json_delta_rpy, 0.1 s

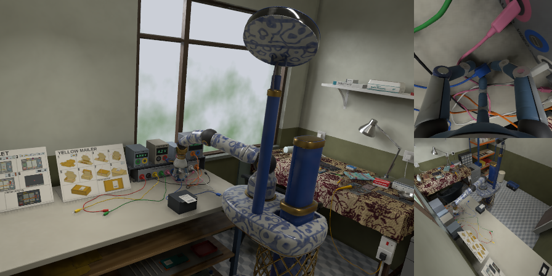R 697 70 16, 7 -2 -100, 26 -97 4, 33, tips 0 -25 146, 22 13 147, -21 12 147. Base. Camera -876 1141 818, 75 -61 -26, -61 -79 9

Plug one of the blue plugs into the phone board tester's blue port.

{"arm": {"grip": 0.23}}
